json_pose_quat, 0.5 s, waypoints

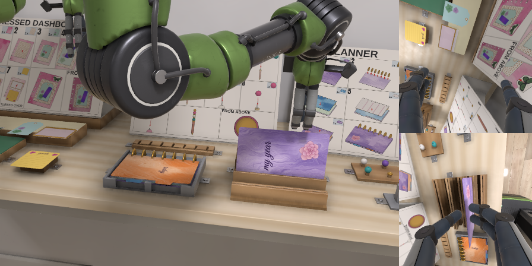R 476 -392 173, 18 3 -98, -97 -14 -19, 13, tips 0 -15 146, 12 14 147, -12 15 146. L 636 217 247, 0 -9 -100, 93 36 -3, 126, tips 0 75 145, 12 -74 147, -12 -74 147. Base. Camera -339 -434 434, 89 28 -35, 31 -95 3
{"right": {"position": [0.476, -0.392, 0.173], "rotation": [0.071, -0.753, 0.652, -0.061], "gripper": 0.013, "thumb": [0.000, -0.015, 0.146], "index": [0.012, 0.014, 0.147], "middle": [-0.012, 0.015, 0.146]}, "left": {"position": [0.636, 0.217, 0.247], "rotation": [0.024, 0.565, 0.824, -0.037], "gripper": 0.126, "thumb": [0.000, 0.075, 0.145], "index": [0.012, -0.074, 0.147], "middle": [-0.012, -0.074, 0.147]}, "base": [0.000, 0.000, 0.000]}

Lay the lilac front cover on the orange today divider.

{"right": {"position": [0.479, -0.390, 0.145], "rotation": [0.068, -0.753, 0.652, -0.063], "thumb": [0.000, -0.016, 0.145], "index": [0.012, 0.015, 0.147]}}
